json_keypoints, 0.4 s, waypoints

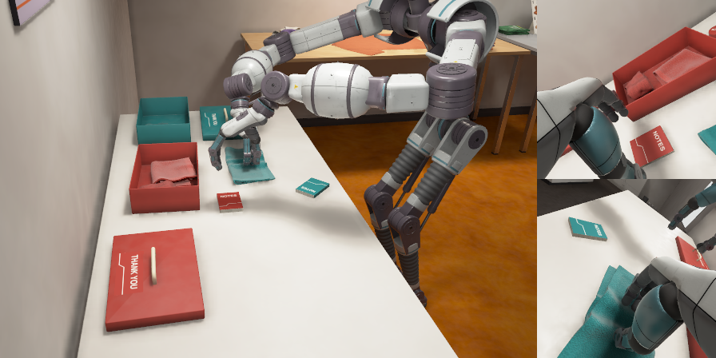R 730 22 35, 0 2 -100, 16 99 2, 41, tips 21 28 153, 30 89 155, 6 89 154. L 841 258 147, 0 0 -100, -99 12 0, 93, tips 21 -1 153, 30 -114 155, 6 -115 155. Base. Camera 1205 1530 789, -30 -83 -47, -94 33 2
{"right": {"points": [729.0, 19.2, 155.3, 724.7, -8.1, 34.7, 734.4, 52.0, 36.1], "thumb": [21.4, 27.7, 152.9], "index": [29.6, 89.2, 154.5], "middle": [5.9, 88.9, 154.2]}, "left": {"points": [840.7, 258.0, 267.3, 784.5, 265.0, 147.4, 896.6, 251.5, 147.2], "thumb": [21.4, -1.2, 153.1], "index": [30.3, -113.9, 154.9], "middle": [5.5, -115.0, 154.8]}, "base": [0.0, 0.0, 0.000]}

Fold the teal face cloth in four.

{"right": {"points": [729.3, 19.5, 146.5, 727.1, 5.1, 26.1, 732.6, 39.4, 26.9], "thumb": [22.6, 44.9, 149.4], "index": [29.5, 77.8, 152.2], "middle": [5.9, 82.8, 152.7]}, "left": {"points": [840.7, 258.1, 267.3, 784.5, 265.0, 147.4, 896.7, 251.5, 147.3], "thumb": [21.7, -1.0, 153.1], "index": [30.2, -113.7, 154.9], "middle": [5.6, -115.2, 154.8]}, "base": [0.0, 0.1, 0.000]}
